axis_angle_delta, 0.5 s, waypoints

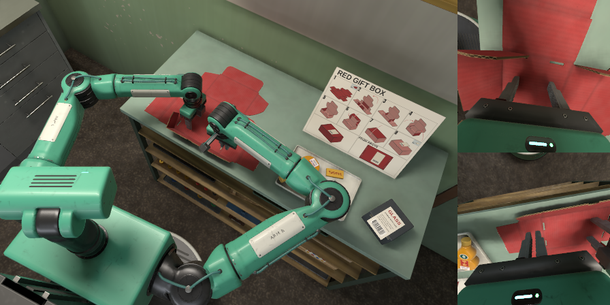R 535 -135 97, 13 -2 -99, 12 99 0, 8. L 626 38 18, 0 1 -100, 99 -11 0, 62. Base. Camera 32 -320 1060, 44 15 -88, 41 -91 5

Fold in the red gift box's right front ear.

right position: -7.8 -1.2 -3.5; rotation: -0.12 -0.99 0.00 7.4; gripper: 0.0
left position: -0.1 -0.1 -1.5; rotation: -0.84 0.53 0.08 0.3
base: 0.0 0.0 0.0
